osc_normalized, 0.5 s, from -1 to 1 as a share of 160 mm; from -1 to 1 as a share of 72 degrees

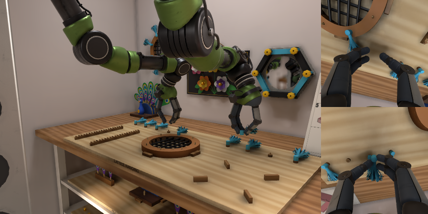R 598 -155 826, 1 9 -100, 8 99 9, 6, tips 0 -12 145, 12 12 146, -12 10 146. L 573 165 821, 1 -7 -100, -18 98 -7, 22, tips 0 20 145, 12 -19 146, -12 -19 146. Base. Camera -181 -543 1048, 70 70 -17, 70 -71 -2

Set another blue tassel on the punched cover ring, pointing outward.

[-0.155, 0.727, -0.007, -0.003, -0.004, -0.131, 1.00, 0.000, 0.000, 0.000, 0.000, -0.008, -0.008, 0.000, 0.000, 0.000, 0.167, 0.767, -0.007, 0.018, -0.002, -0.132, 0.64, 0.000, 0.000, 0.000, 0.000, 0.000, 0.000, 0.000, 0.000, 0.000, 0.000, 0.000, 0.000]
